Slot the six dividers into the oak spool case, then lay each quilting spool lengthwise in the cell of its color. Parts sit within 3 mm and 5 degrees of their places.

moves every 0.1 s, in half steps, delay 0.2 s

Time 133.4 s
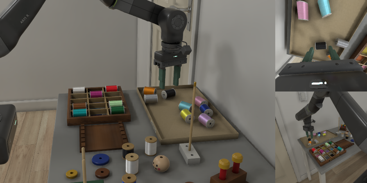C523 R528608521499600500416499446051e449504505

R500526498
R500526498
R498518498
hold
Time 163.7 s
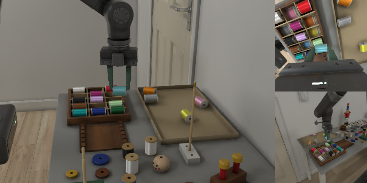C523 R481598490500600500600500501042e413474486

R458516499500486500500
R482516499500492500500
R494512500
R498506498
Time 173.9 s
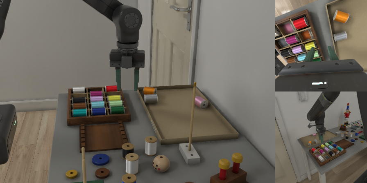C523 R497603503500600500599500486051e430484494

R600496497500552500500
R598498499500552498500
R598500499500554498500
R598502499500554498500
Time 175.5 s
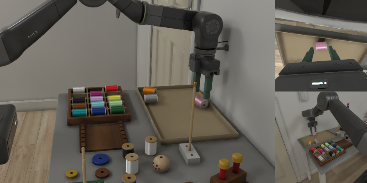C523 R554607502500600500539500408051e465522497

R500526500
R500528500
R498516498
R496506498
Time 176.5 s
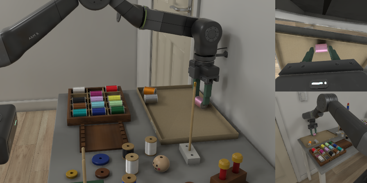C523 R554613502500600499539500408051e466524497

hold
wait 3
R498486500
R498472500
R498458500
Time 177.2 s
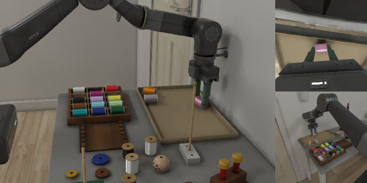C523 R554613502500600499539500408042e466523497

R494452500500498500500
R474456505500490500500
R450464513500480500500
R421472518500468500500
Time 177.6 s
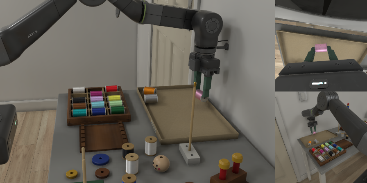C523 R553604503500600500540500408042e463518497

R401478521500458500500
R391484525500454500500
R389488525500454500500
R389492525500456502500
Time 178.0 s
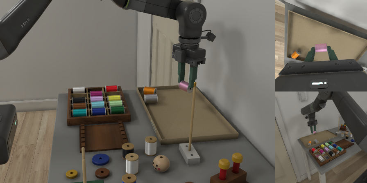C523 R535599507500600500562499422042e449500498

R391494523500456502500
R391496523500454500500
R391496525500454500500
R389498525500454502500
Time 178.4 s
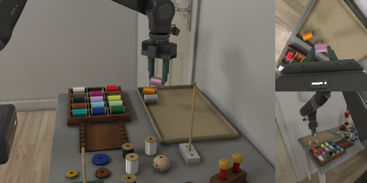C523 R512598512500600500585499447042e433487499

R391500523500456502500
R391502523500456500500
R391504523500454500500
R393506523500456502500
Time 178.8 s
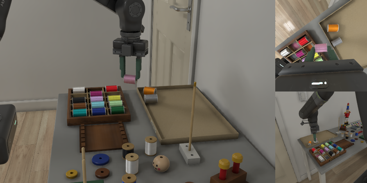C523 R489598517501600500598499478042e418479499

R401510521500460502500
R424514516500468502500
R450516511500478500500
R476514505502490500500
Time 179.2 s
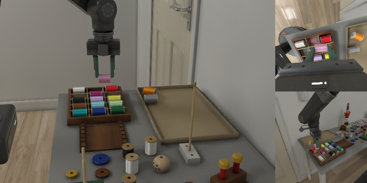C523 R467600522500600499599500510042e406474499

R492510502
R500506498
R500502498
hold
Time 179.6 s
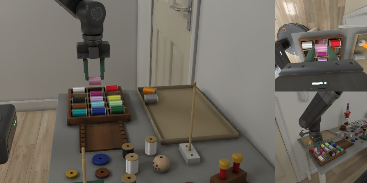C523 R462603523500600500599500517042e406475499

hold
hold
hold
R500500498
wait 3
R500514500
R500528500
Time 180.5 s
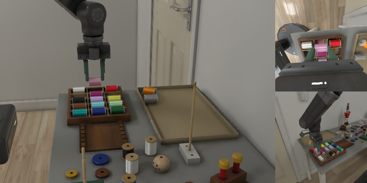C523 R462603523500600500599500517042e406475499

R498534498
R498530498
R500522498
R500512500500500500503
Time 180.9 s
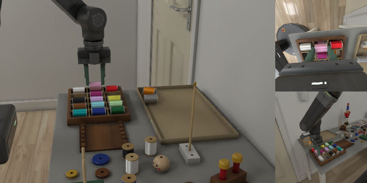C523 R462609523500600500599500517042e410477503

hold
hold
R498500498
hold
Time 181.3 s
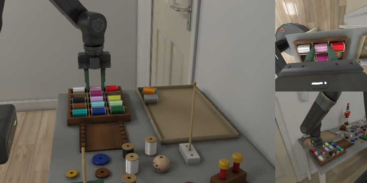C523 R463611523500600500599500517045e412478504

hold
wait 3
R500484500
R502470500
R518464501500506500500
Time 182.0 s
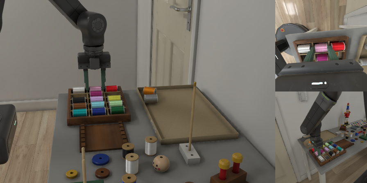C523 R462611523500600500599500517045e411477503

R542466501500514500506
R568474502500522500500
R586482504500526500500
R596490505500530500500
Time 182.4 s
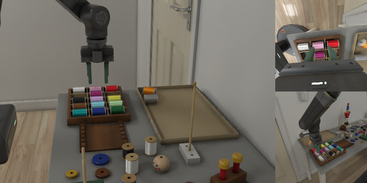C523 R469604524500600500600500510045e412477501

R596494505500532500500
R596498505500530498500
R596502505500530498500
R592508505500530500500
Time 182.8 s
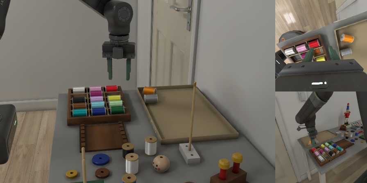C523 R489602525499600500599501487051e424484504

R584512504500526500500
R560516504500520498500
R536516503500512498500
R516514500500506498500
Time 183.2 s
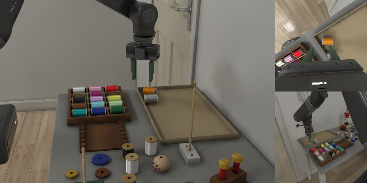C523 R509604526499600500595501468051e437493507

R504512498
R498506498
hold
hold
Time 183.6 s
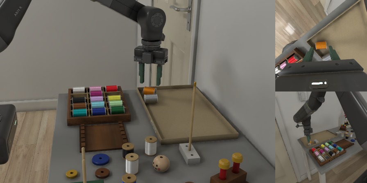C523 R512608526500600500593500463051e439495507

R500512500
R500524500
R500526498
R498516498
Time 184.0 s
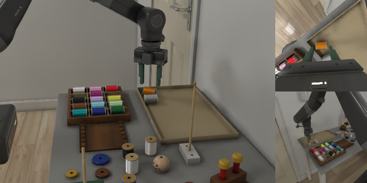C523 R512610526500600500593500464051e440496508

R498508498
hold
hold
R498498500500500500488
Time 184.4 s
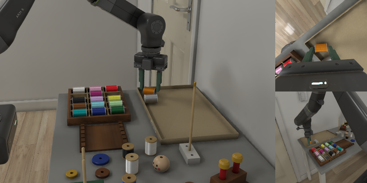C523 R512613526500600500593500464051e441497508

hold
hold
hold
hold
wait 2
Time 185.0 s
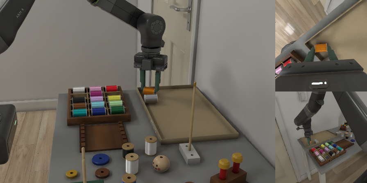C523 R512613526500600500593500464042e441497508

hold
R500486498
R500470498
R498458500
R496452498
R480452493500492500500
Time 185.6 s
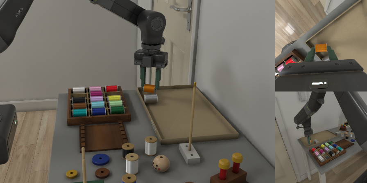C523 R512608526500600500593500464042e439495507

R462456485500482500500
R439466478500472500500
R423476472500464500500
R415488470500460500500
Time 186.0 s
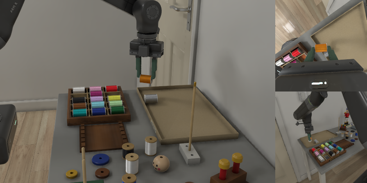C523 R505599524500600500597500475042e431488504

R413496469500460500500
R417504470500462502500
R427510474500466502500
R449518481500476500500
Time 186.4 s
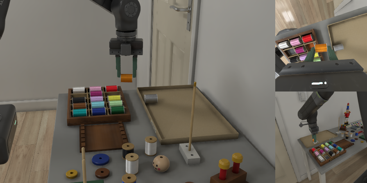C523 R486598517500600500600500504042e418479498

R466520487500486500500
R484516494
R496512498
hold
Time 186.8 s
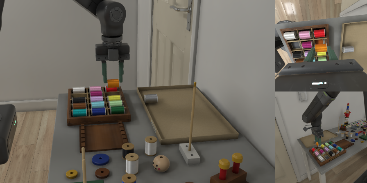C523 R479602514500600500599500517042e415478497

R498502500
R498498500
hold
R500500498
R500514498
R498526498
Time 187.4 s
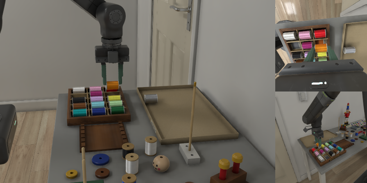C523 R479603514500600500599500517042e416478498

R498532500500498500500
R498530500
R498522498
R500512498500500500503
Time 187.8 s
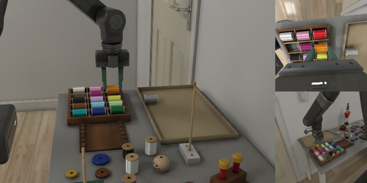C523 R479609514500600500598500517042e420481500

hold
R498502500
hold
hold
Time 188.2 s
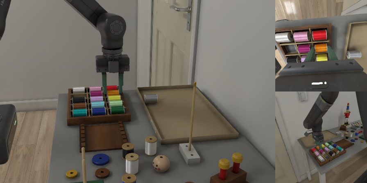C523 R479611514500600500598500517045e422481501

hold
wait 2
R498482500
R504466498
R524458495
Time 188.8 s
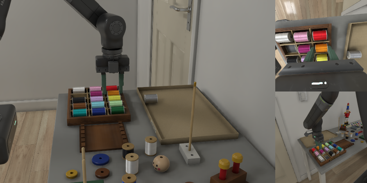C523 R479610514500600500598500517045e421481500

R550462489500502500506
R578472486
R596484485
R605498483
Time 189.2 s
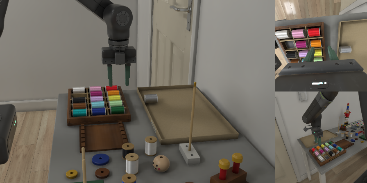C523 R489603513500600500599500517045e423481498

R599508483
R572518486
R544522491
R518518497
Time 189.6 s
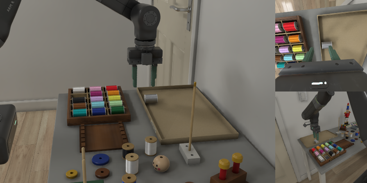C523 R509604509499600500599501517051e436490498

R504514500
hold
hold
hold
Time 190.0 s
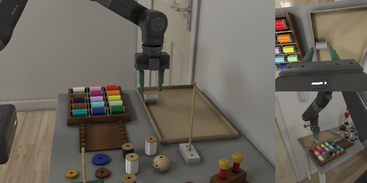C523 R512608509500600500599500517051e439492499

hold
R500512500
R500526500
R500528500
R498518500
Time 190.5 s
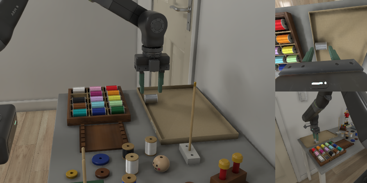C523 R512610509500600500599500517051e441494499

hold
hold
R498500498500500498488
hold
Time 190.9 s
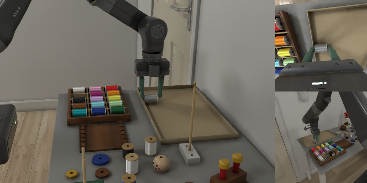C523 R512613509500600500599500517051e442495500

R498498500500500500500
hold
hold
hold
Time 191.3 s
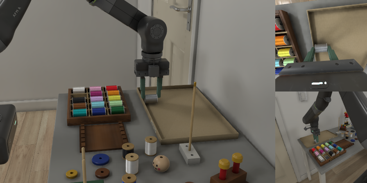C523 R512613509500600500599500517042e442494500

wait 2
R500486498
R500472498
R498458500
R494452500
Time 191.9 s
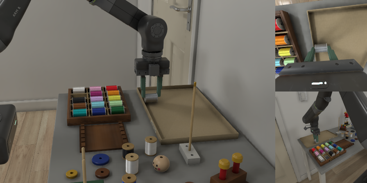C523 R512610509500600500599500517042e440493499

R476454499
R456460499
R428470500
R408478499
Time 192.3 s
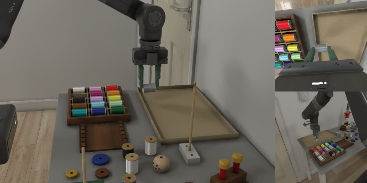C523 R507601509500600500599500517042e433487497

R400484499
R398490501
R398494501
R398496499
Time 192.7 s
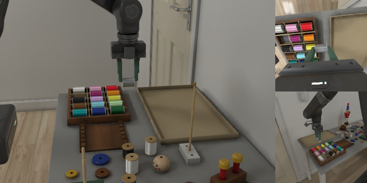C523 R487598509501600500599499517042e418478495

R400500499
R400504499
R402508499
R410510499
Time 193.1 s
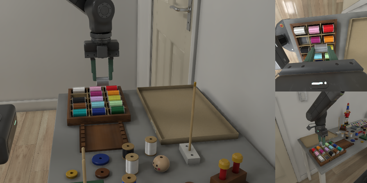C523 R465598509501600500599499517042e404472492

R434514500
R458518499
R480518499
R494512500
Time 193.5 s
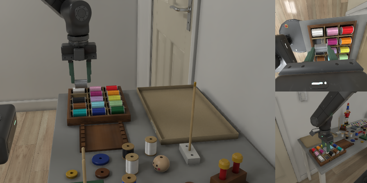C523 R451601509500600500599500517042e396470490

R500506500
hold
hold
hold
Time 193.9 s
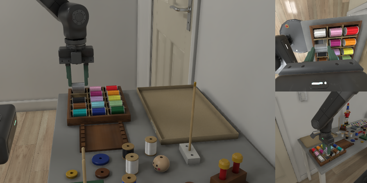C523 R450603510500600500599500517042e397470491

R500514498
R500528500
R500534500
R500530500
R500522498
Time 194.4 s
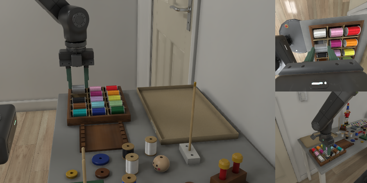C523 R450607510500600500599500517042e401472494

R498514498500498500510
R498506500500498500503
hold
hold
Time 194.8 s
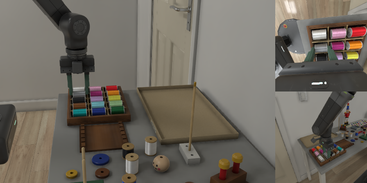C523 R450611509500600500598500517042e404473496

hold
hold
hold
hold
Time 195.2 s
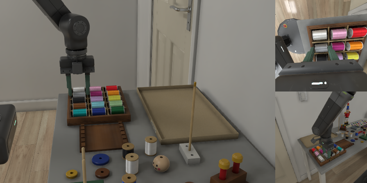C523 R450611510500600500598500518045e404473496

hold
R500484498
R500468498500502500500
R498446498502506500500
R496428498500512500540
R494410494500528500540
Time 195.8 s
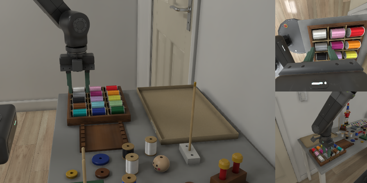C523 R450607509500600500599500516045e399471492

R492404490500544500540
R492414488500556500540
R490430488500562500540
R490446488500564500531
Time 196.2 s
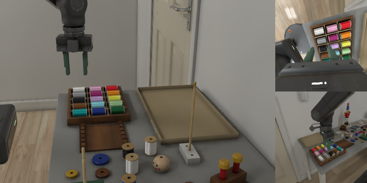C523 R449588508500600500600500492068e383467481

R490456486500564500500
R490462486500566500500
R490466488500566500500
R490470488500564502500
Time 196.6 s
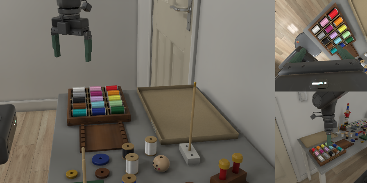C523 R447576505501600500585499447110e375466475

R490474486500564502500
R490478488500564500500
R492480488500558500500
R494486490500546500500
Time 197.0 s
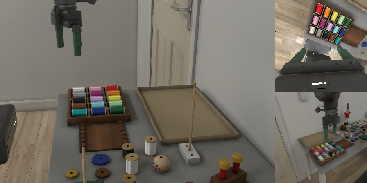C523 R445570502500600500550500413110e369467471

R496490494500532500500
R496494496500520500500
R498496498500512500500
hold
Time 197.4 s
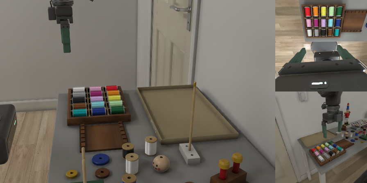C523 R444567501500600500521500402110e367467469

hold
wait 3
R500502500
hold
hold
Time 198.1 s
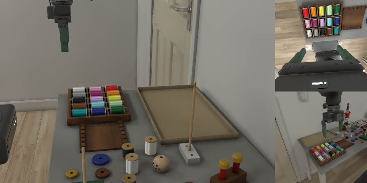C523 R443567500500600500517500401110e367467469

hold
hold
hold
hold
